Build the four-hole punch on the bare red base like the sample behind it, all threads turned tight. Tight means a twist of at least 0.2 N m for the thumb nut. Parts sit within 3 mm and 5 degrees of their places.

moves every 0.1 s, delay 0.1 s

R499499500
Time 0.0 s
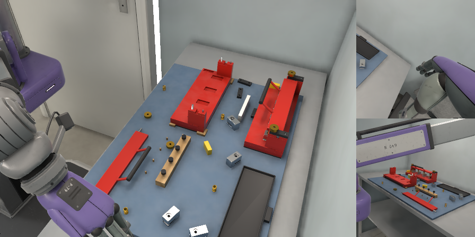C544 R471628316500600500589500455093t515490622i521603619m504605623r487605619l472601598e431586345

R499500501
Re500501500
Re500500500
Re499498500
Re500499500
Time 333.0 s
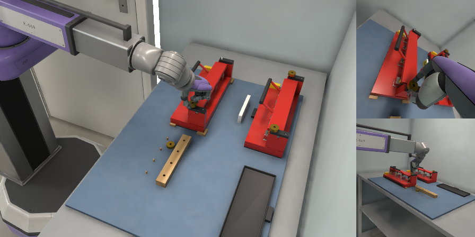C544 R513673447500600500575500567004t515531621i516566623m506535584r491531577l483532568e474622436

R498499500500560500500t505533483i505465485m501498496r500499496l501499496
R498499500499561499500t506533482i506464484m501499496r500499496l501499496
R498499500499559499500m500499496r500499496l501499496
R498499501499557500500t507530484i505466486m500499496r500499496l501500496
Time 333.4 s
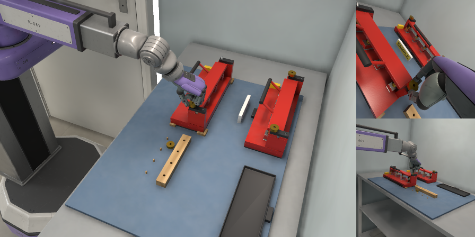C544 R513673448500600501600501491002t513532621i517565622m507533579r492530572l484530563e462621453

R499499500499558500500t507527487i504470488m500499496r500499496
R499499500499558500500t507522491i503475492m500499496r500499496l500500498
R499499500499560500500t506519492i503478493m500499496r500499496l500500498
R500499500499562501500t505517493i502481494m500500496r500500496
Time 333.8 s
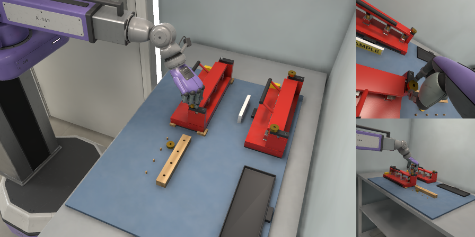C544 R513673448500600502562501422002t515531621i517565623m507532575r492528568l484530558e466621471

R500499500499562501500t504516494i501482495r500500496l500501499
R500499500499561501500t504519492i502480494m500501498
R500499500500561501500t505530485i505469488
R500499499500561501500t505533483i506467486m500500499r500501497
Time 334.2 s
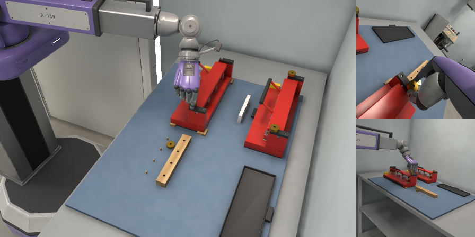C544 R513673448502600500481501402003t515531621i516565622m507532571r492528565l483531556e486622479

R500499499501562502500t506536481i506463484
R500499499501550502500t508536481i506463484m500500499
R500498499500528502500i506464484
R499498500500510501500t509532484i505467487
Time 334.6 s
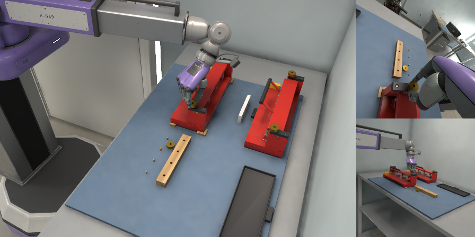C544 R513673448501600500419501441002t513531621i516564622m507532570r492529564l483531556e507622473

R499499500t508527488i504474491
R499499499501500500500t507520492i503480494
Rt505515495i499485496
Rt506511497i497488497r500500499
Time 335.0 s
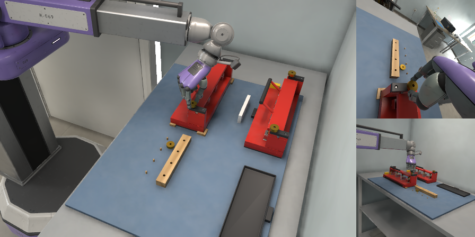C544 R513673448500600500417500444002t514531621i519565623m507533570r492529564l483531556e509622471

Rt501505499i502495500l500500501
R499499500500496500500t499501499i505500500r499500500l500500499
R499499500500477500500t499501499i504500500r499500500l501500500
R499500499500456499500t499500499i502500500r500500499l501500500
